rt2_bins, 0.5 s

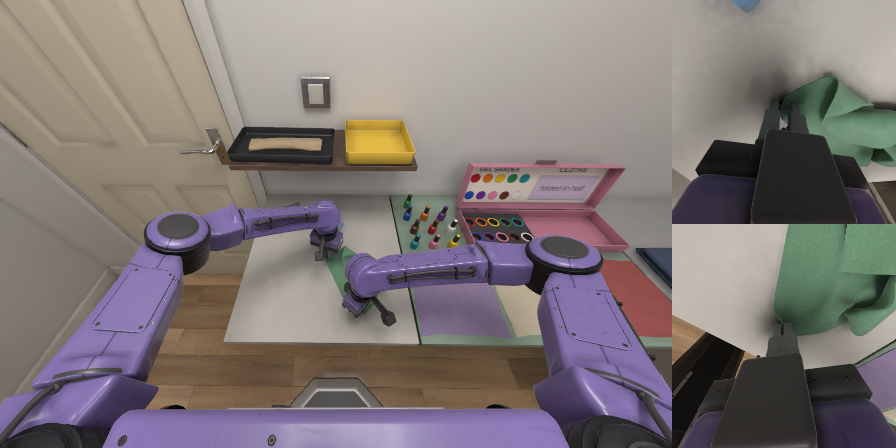R 356 -65 28, 0 0 -100, 75 -67 0, 2. L 544 28 13, 0 -1 -100, -36 -93 1, 16. Base. Head 0 50. Camera 126 -1 678, 64 0 -76, 0 -100 0

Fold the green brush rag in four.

0 131 132 128 128 128 128 255 129 128 128 129 128 128 244 128 128 128 128 128
